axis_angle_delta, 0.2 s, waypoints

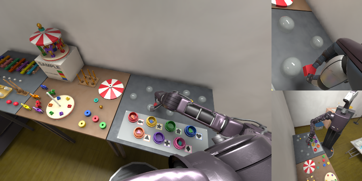R 407 -256 70, 1 0 -100, 98 -17 1, 6, tips 12 26 104, 13 51 105, 6 38 53, -8 35 47, -18 35 43. Base. Head -20 54. Camera 118 -28 679, 55 -20 -81, -34 -94 0

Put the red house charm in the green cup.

position: -4.2 -1.0 0.0; rotation: 0.03 0.05 -1.00 10.1; gripper: 0.0; thumb: 0.0 0.7 -0.2; index: 0.1 -0.8 -0.3; middle: 0.0 0.0 0.0; ring: 0.0 0.0 0.0; little: 0.0 0.0 0.0
base: 0.0 0.0 0.0
head: 0.1 -0.1
